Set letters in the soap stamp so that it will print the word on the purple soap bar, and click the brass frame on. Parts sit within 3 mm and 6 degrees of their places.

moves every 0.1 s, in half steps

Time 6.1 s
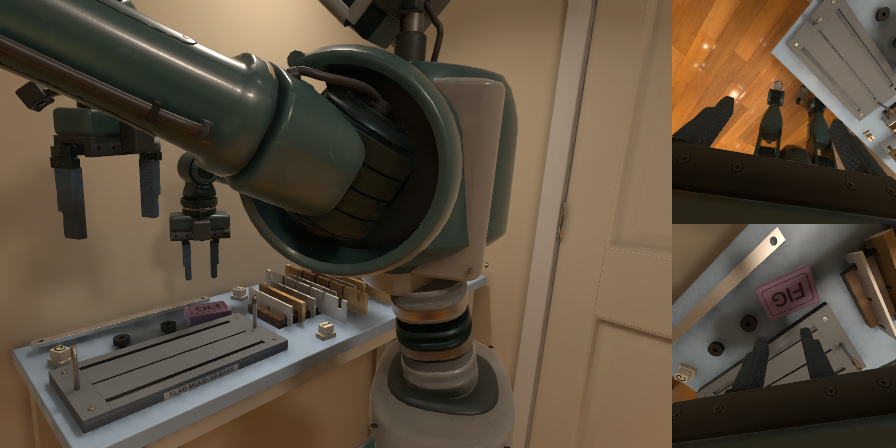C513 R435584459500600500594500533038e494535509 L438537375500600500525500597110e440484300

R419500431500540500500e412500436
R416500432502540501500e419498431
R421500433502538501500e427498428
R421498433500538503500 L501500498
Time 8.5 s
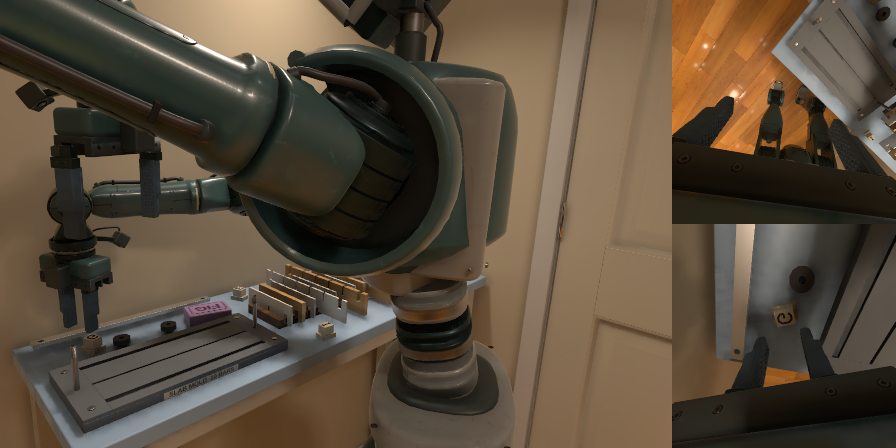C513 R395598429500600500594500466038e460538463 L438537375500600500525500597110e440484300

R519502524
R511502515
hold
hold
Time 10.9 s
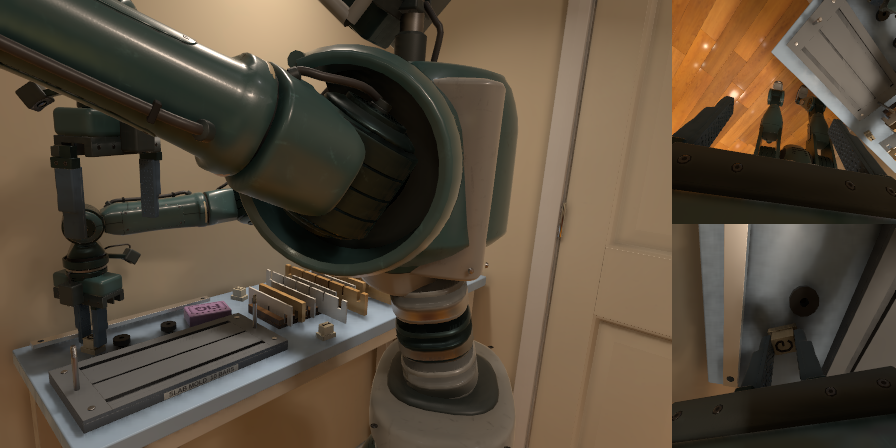C513 R397606431500600501594500466024e463543466 L438537375500600500525500597110e440484300

hold
hold
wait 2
R500490500
R500476500
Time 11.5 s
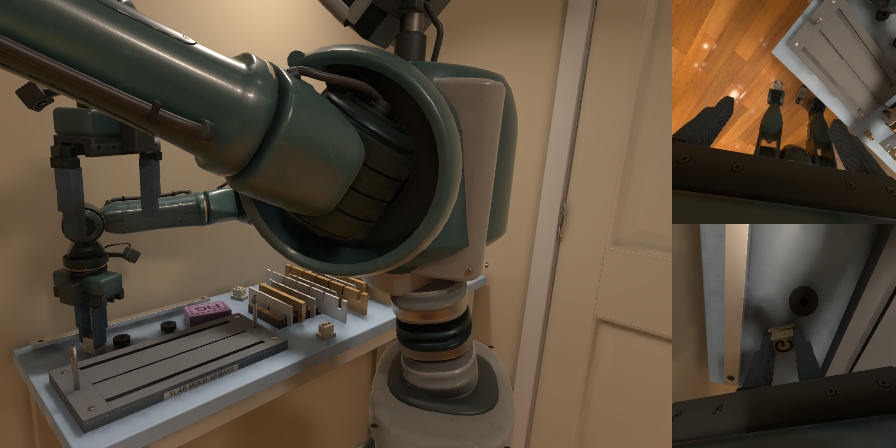C513 R397605431500600501594501466023e463543466 L438537375500600500525500597110e440484300

R500450500e494474516
R504432501498498499500
R515424510500492500500
R530428521500486500500
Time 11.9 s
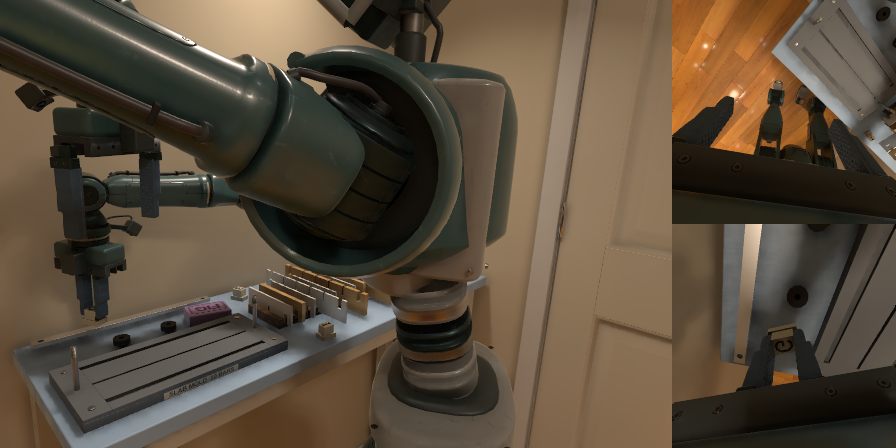C513 R399591433499600501595501470023e463537471 L438537375500600500525500597110e440484300

R550454534500478500500
R565476544500472497500
R577494552500466497500
R581498556500464497500e558502583
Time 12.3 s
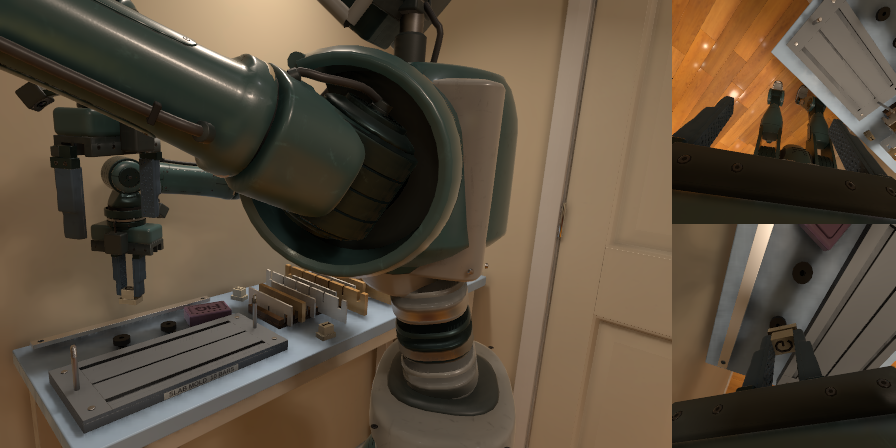C513 R413586442499600500600501491023e470537486 L438537375500600500525500597110e440484300

R584502558501462498500e565498581
R584500558500462500500
R584502556498462499500
R583500557500464497500
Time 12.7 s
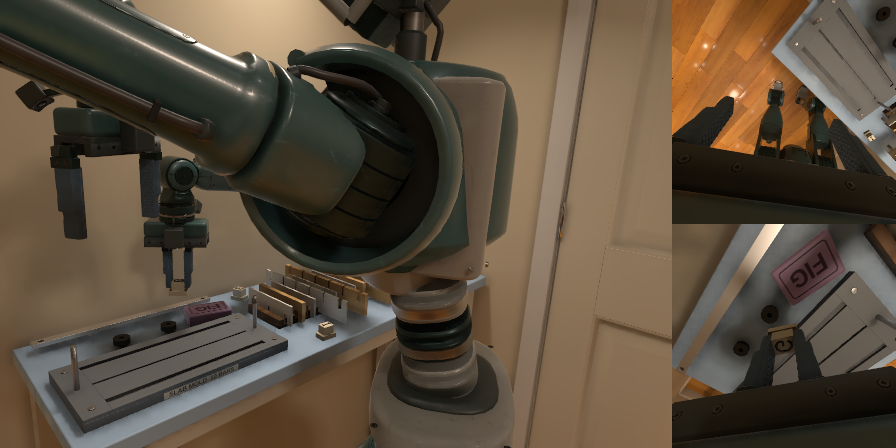C513 R431586454499600500598501519023e485537503 L438537375500600500525500597110e440483300

R581500556500464497500
R575500551501466498500
R564500543500472500500
R550500534498478499500
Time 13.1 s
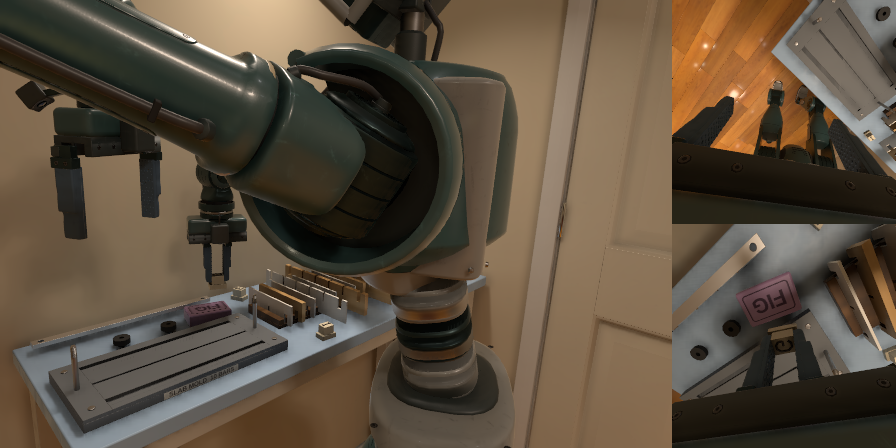C513 R446586465499600500592501540023e501535513 L438537375500600500525500597110e440483300

R533500523500484497500
R519502514501490498500
R510500506
hold
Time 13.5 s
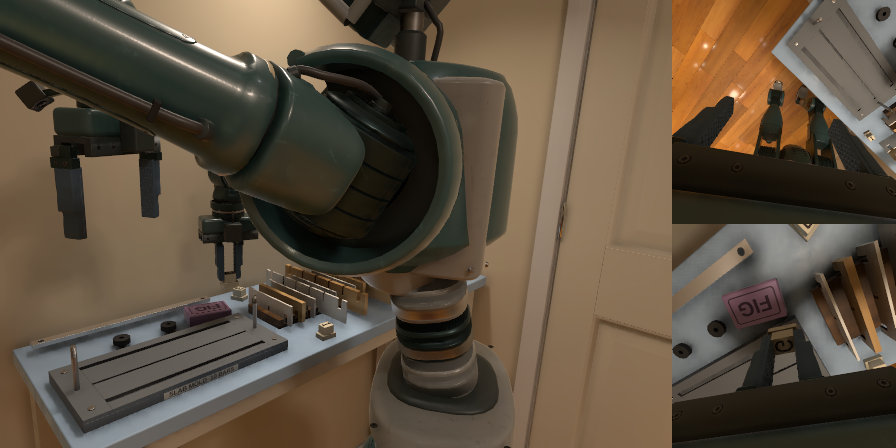C513 R450586467500600500589500546023e507533516 L438537375500600500525500597110e440483300

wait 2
B499499500
B494494500
B486486500
B479479500
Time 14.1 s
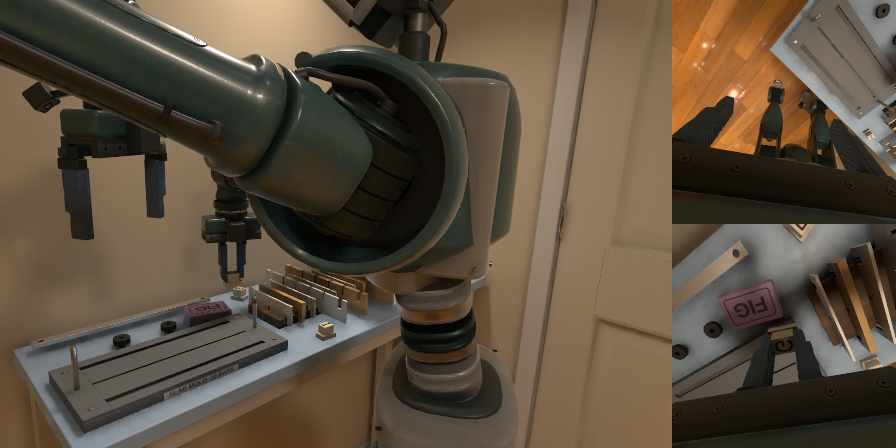C513 R452586469500600501589500546023e510533518 L441537376500600500525500597110e443483302

R503500503 B473473501
B469469501
B466467500
B466467500
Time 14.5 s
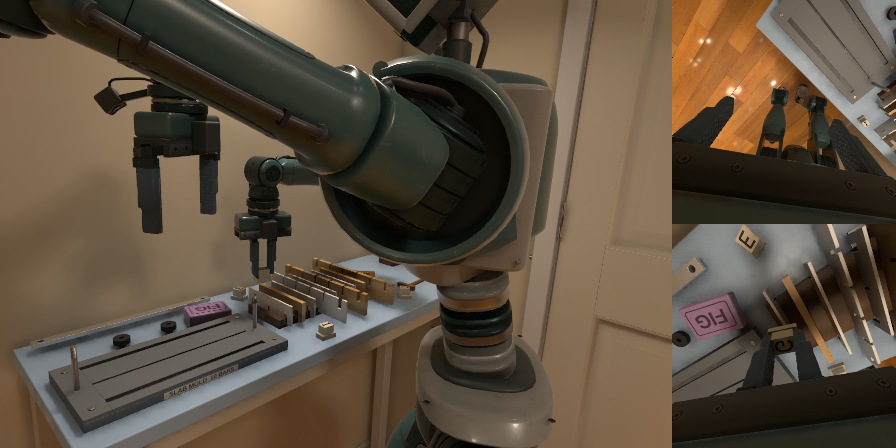C513 R468586478500600500589500546023e525533527 L457537385500600500525500597110e458483311

B467467500
B470469501
B474474501
B479480500
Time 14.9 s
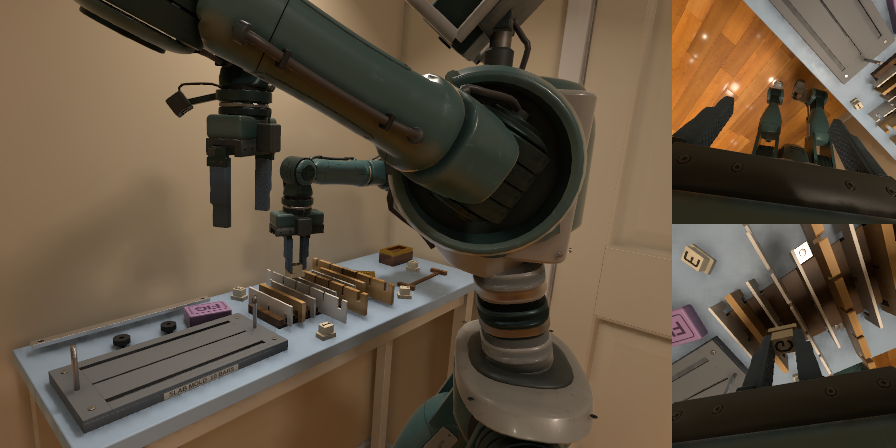C513 R484586487500600500589500546023e541533536 L473537395500600500524500597110e475483320

B485486500
B493493500
hold
hold
